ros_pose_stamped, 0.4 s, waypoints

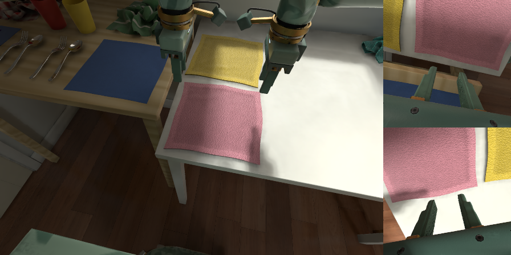R 594 -97 114, -3 0 -100, 100 1 -3, 38. L 580 120 124, -3 0 -100, -100 -1 3, 37. Base. Head 12 57. Camera 214 14 448, 53 11 -84, 20 -98 0
right_pose: {position: {x: 0.5940, y: -0.0966, z: 0.1140}, orientation: {x: -0.703, y: -0.711, z: 0.011, w: 0.013}}
right_gripper: {position: 0.0377}
left_pose: {position: {x: 0.5800, y: 0.1200, z: 0.1237}, orientation: {x: 0.712, y: -0.702, z: -0.008, w: 0.010}}
left_gripper: {position: 0.0366}
base: {forward: 0.0000, left: 0.0000, turn_left: 0.000}
head: {pan: 0.202, tilt: 1.001}

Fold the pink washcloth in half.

right_pose: {position: {x: 0.6541, y: -0.0921, z: 0.0491}, orientation: {x: -0.708, y: -0.706, z: 0.021, w: 0.016}}
left_pose: {position: {x: 0.6518, y: 0.1058, z: 0.0530}, orientation: {x: 0.707, y: -0.707, z: -0.024, w: 0.018}}
